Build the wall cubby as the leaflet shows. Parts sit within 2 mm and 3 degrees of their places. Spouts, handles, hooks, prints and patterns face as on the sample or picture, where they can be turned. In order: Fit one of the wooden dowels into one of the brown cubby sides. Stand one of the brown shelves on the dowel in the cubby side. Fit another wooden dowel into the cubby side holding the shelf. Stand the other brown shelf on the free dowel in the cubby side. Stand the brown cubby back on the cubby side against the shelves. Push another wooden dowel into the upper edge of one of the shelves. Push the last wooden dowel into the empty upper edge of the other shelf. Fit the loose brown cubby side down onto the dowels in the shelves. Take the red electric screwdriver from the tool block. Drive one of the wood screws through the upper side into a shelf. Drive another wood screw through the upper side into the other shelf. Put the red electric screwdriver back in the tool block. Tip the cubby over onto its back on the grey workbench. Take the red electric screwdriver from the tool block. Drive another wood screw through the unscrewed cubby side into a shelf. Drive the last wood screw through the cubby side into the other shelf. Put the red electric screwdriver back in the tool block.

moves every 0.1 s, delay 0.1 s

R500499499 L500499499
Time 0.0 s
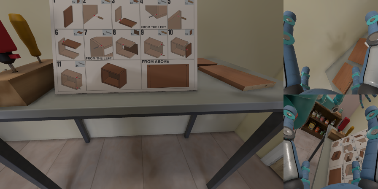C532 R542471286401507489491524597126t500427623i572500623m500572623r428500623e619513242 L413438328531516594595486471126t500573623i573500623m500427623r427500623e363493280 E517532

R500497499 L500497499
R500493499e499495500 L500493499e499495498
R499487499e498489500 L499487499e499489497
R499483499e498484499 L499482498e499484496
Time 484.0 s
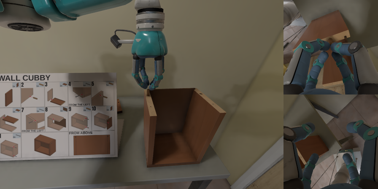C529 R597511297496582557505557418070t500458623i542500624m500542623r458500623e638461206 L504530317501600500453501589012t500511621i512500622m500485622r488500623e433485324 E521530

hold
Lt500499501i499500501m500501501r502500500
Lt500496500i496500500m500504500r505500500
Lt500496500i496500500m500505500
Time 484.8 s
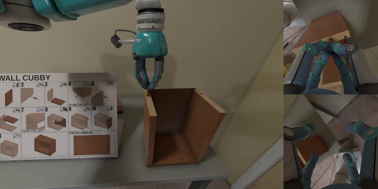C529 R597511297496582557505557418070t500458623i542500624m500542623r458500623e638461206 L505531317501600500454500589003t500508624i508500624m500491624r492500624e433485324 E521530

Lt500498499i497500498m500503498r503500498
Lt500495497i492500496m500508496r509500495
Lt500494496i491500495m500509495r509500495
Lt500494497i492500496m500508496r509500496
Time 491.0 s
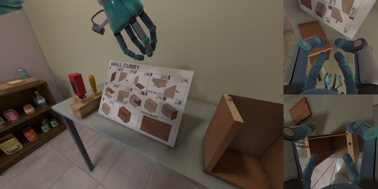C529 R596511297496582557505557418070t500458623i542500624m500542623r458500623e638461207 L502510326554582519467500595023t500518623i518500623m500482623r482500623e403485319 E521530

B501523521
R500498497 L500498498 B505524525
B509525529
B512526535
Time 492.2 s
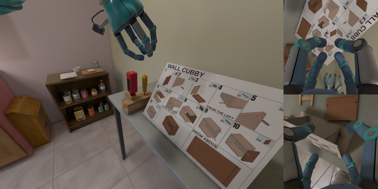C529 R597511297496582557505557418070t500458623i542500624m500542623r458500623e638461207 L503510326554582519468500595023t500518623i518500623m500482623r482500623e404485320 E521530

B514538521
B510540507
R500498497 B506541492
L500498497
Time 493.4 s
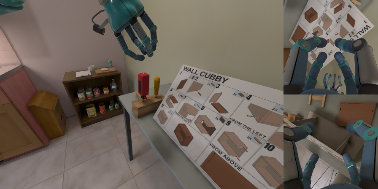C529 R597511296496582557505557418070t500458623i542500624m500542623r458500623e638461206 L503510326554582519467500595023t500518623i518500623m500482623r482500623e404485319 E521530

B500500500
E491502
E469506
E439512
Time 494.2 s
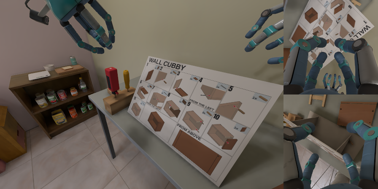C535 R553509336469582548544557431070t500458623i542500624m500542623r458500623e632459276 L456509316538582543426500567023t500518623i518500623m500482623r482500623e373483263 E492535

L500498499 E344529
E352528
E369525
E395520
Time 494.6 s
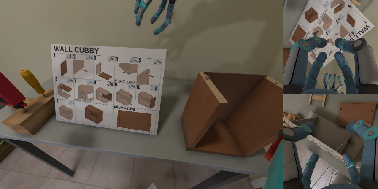C542 R478507347446582519577557472070t500458623i542500624m500542623r458500623e578456348 L414506273505582557400500509023t500518623i518500623m500482623r482500623e379481181 E455542

E427514
hold
hold
hold
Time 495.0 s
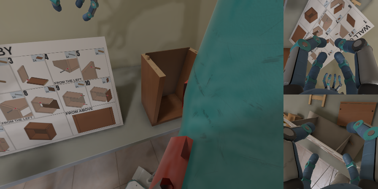C545 R451506339443582506582557491070t500458623i542500624m500542623r458500623e547455364 L406505252491582557401500484023t500518623i518500623m500482623r482500623e395480154 E441545

R500499499 L501499499
hold
hold
R501498499
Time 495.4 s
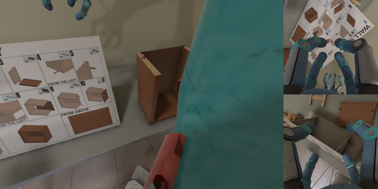C545 R450506338443582505582557492070t500458623i542500624m500542623r458500623e546456365 L406505251490582557401500483023t500518623i518500623m500482623r482500623e396480152 E440545

R501501503499501500500t500507500i493500500m500493500r507500500
R500508511496504498500t500512500i488500500m500488500r512500500
R499517520493507496500t500512500i487500500m500488500r512500500
R497523528490510495500t500506499i494500499m500494499r507500499
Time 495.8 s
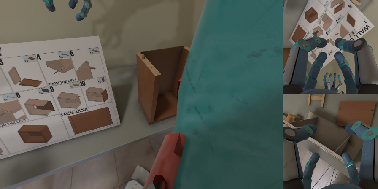C545 R449509342445583504582555486055t500466623i535500624m500535623r465500623e546457365 L406505251490582557401500483023t500518623i518500623m500482623r482500623e396480152 E440545

R498527532488511494500t500511497i484500495m500485496r515500496
R499528530488512494500t500503500i496500500m500496500r504500500
R500528527488512494500t500509497i486500495m500487496r513500496
R501528523488512494500t500498502i503500502m500502502r498500502
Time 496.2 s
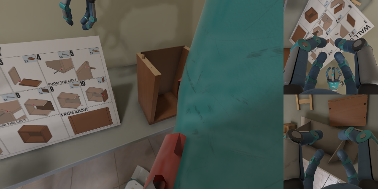C545 R449521355453588498582543463036t500475622i524500622m500525622r475500622e544463365 L406505251490582557401500483023t500518623i518500623m500482623r482500623e396480152 E440545

R503528519488512494500t500498501
R504528515488512494500
R506528512488512494500r497500501
R507528508488512494500
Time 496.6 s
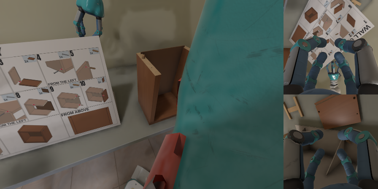C545 R450534362460591488577527442038t500474623i526500623m500526623r474500623e541469366 L406505251490582557401500483023t500518623i518500623m500482623r482500623e396480152 E440545

R508528505488512494500
R509528502488512494500e496513499
R511528499488512494500e497512499
R511528496488512494500
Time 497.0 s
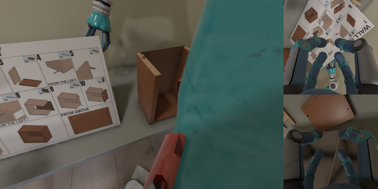C545 R453547364465591478567508426039t500473623i526500623m500526623r474500623e539476365 L406505251490582557401500483023t500518623i518500623m500482623r482500623e396480152 E440545

R513529493488511494500
R514528489488511494500
R516528485488512494500
R517528480488512494500
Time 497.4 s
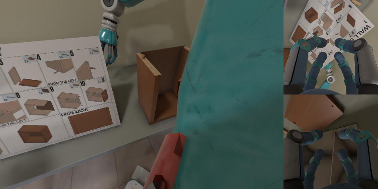C545 R460561359469589466550485415039t500473623i526500623m500526623r474500623e540483364 L406505251490582557401500483023t500518623i518500623m500482623r482500623e396480152 E440545

R518528477488512494500
R519527475489512494500e508514497
R518525476490510495500e508511497
R514519480491508496500e504509498
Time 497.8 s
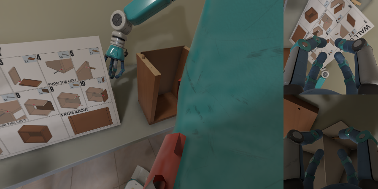C545 R466572350470585457535468412039t500473623i526500623m500526623r474500623e543489363 L406505251490582557401500483023t500518623i518500623m500482623r482500623e396480152 E440545

R510513486494506497500e504508498
R505505493
hold
hold
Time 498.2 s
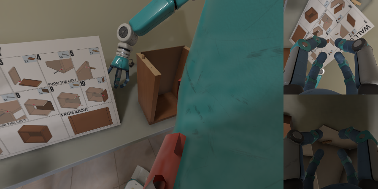C545 R470577345469583453527461412039t500473623i526500623m500526623r474500623e544491363 L406505251490582557401500483023t500518623i518500623m500482623r482500623e396480152 E440545

L500499499
hold
Rt500512501
Rt500515499
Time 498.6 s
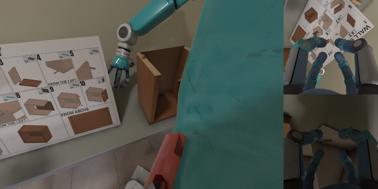C545 R470577345470583453527461412039t500474623i526500623m500526623r474500623e544491363 L406505251490582557401500483023t500518623i518500623m500482623r482500623e396480152 E440545

Rt500523491
Rt500527481
Rt500524480
Rt500519483
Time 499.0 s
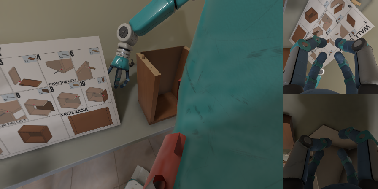C545 R470577345470583453527461412011t500502612i526500623m500526623r474500623e544491363 L406505251490582557401500483023t500518623i518500623m500482623r482500623e396480152 E440545

Rt500515485
Rt500513485
Rt500508486
hold
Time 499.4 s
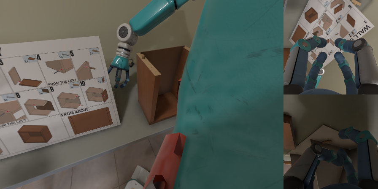C545 R470577345470583453527461412000t500521592i526500623m500526623r474500623e544491363 L406505251490582557401500483023t500518623i518500623m500482623r482500623e396480152 E440545

Rt500501495
Rt500500497
hold
Ri493500501
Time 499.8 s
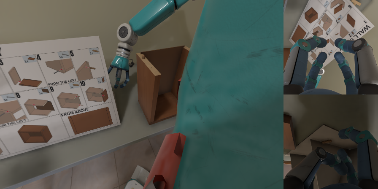C545 R470577345470583453527461412000t500523584i526500623m500526623r474500623e544491363 L406505251490582557401500483023t500518623i518500623m500482623r482500623e396480152 E440545

Ri488500498
Ri485500494
Rt500500501i485500493
Ri486500492
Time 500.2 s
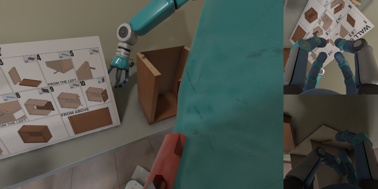C545 R470577345470583453527461412000t500523584i515500620m500526623r474500623e544491363 L406505251490582557401500483023t500518623i518500623m500482623r482500623e396480152 E440545

Ri486500491
Ri487500491
Ri488500490
Ri489500489
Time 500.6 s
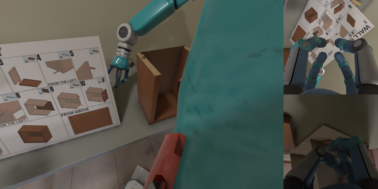C545 R470577345470583453527461412000t500524585i497500609m500526623r474500623e544491363 L406505251490582557401500483023t500518623i518500623m500482623r482500623e396480152 E440545

Ri490500489
Ri491500489
hold
hold
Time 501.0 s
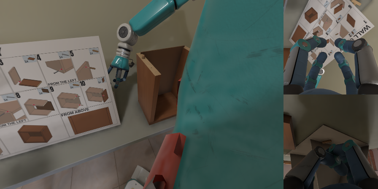C545 R470577345470583453527461412000t500524584i489500601m500526623r474500623e544491363 L406505251490582557401500483023t500518623i518500623m500482623r482500623e396480152 E440545

Rm500493501r507500501
hold
Rm500492501r507500501
Rm500491499r509500499
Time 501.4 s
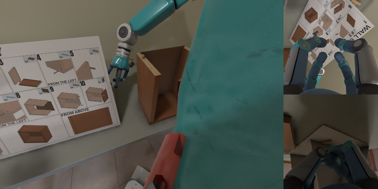C545 R470577345470583453527461412000t500524583i488500599m500521624r479500624e544491363 L406505251490582557401500483023t500518623i518500623m500482623r482500623e396480152 E440545

Rr508500499
Rr506500499
hold
hold
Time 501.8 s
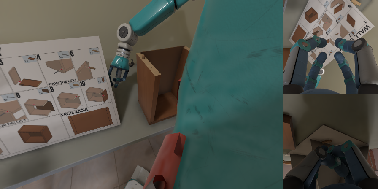C545 R470577345470583453527461412000t500524583i488500599m500514623r486500623e544491363 L406505251490582557401500483023t500518623i518500623m500482623r482500623e396480152 E440545

hold
R494502492
R487505485
R484506481
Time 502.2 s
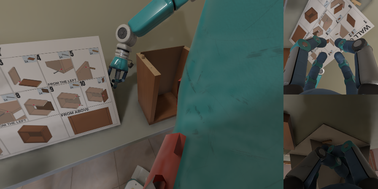C545 R467578342470583453527461412000t500524583i488500599m500514623r487500623e542493362 L406505251490582557401500483023t500518623i518500623m500482623r482500623e396480152 E440545

R484506480
R484507479
R483507479e481506496
R484506480
